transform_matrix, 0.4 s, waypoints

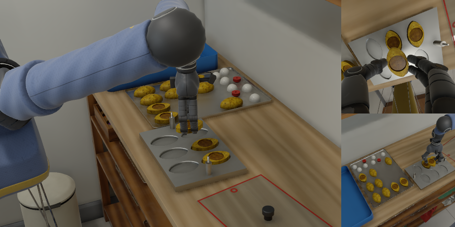R 576 -303 117, 1 1 -100, -52 -85 -2, 51, tips 0 -39 176, 15 32 178, -15 37 178. Base. Camera -161 -1623 958, 40 79 -47, 87 -48 -6
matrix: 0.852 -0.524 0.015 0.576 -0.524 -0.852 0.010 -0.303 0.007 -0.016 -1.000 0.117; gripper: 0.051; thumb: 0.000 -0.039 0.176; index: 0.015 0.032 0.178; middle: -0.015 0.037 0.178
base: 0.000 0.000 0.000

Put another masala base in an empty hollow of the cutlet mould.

matrix: 0.852 -0.524 0.006 0.519 -0.524 -0.852 0.004 -0.364 0.003 -0.006 -1.000 0.090; gripper: 0.036; thumb: 0.000 -0.034 0.176; index: 0.015 0.028 0.177; middle: -0.015 0.033 0.177
